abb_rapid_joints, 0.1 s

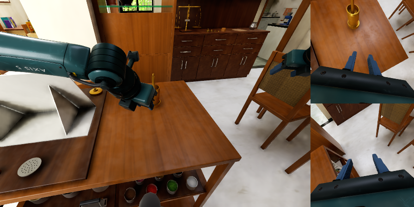R joints 80 73 -58 89 -116 73 30, 570 -519 234, 68 -21 -70, -30 -95 0, 60. L joints 119 30 -105 120 -101 62 69, 449 20 183, 51 -26 -82, -46 -89 0, 34. Torso joints 300. Base. Camera 116 -3 441, 79 -3 -61, -3 -100 0
T_ROB_R: MoveAbsJ [79.9,73.4,-57.8,88.8,-116.3,73.1,30.1], vmax, fine, tool0;
T_ROB_R: g_MoveTo 59.8;
T_ROB_L: MoveAbsJ [119.3,29.8,-104.9,119.8,-100.6,61.9,68.7], vmax, fine, tool0;
T_ROB_L: g_MoveTo 33.6;
Set_torso [299.6];
Set_base [0.0,0.0,0.0];

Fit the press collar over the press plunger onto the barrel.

T_ROB_R: MoveAbsJ [80.0,73.3,-57.8,88.9,-116.4,73.2,30.2], vmax, fine, tool0;
T_ROB_L: MoveAbsJ [119.3,30.0,-104.9,119.8,-100.6,61.8,68.6], vmax, fine, tool0;
Set_base [0.1,1.0,0.6];
